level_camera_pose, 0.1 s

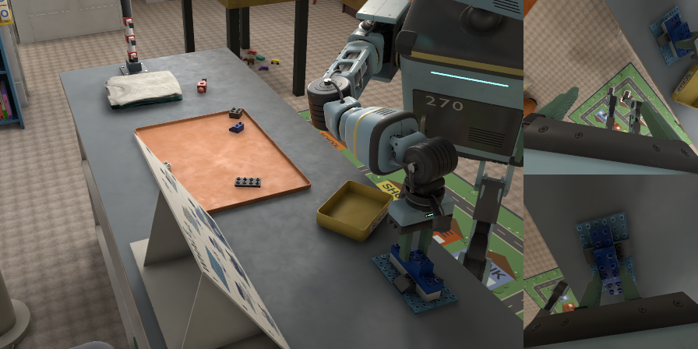R 295 717 822, 1 100 -1, -94 1 -35, 30. L 541 545 874, 0 100 0, -89 0 46, 110. Base. Camera 780, 0 55 84, 100 0 0
R574679455501600499406501465030 L635636468500600500411500546110 B500500500

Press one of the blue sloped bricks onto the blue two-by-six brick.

R574679456501600500406501465043
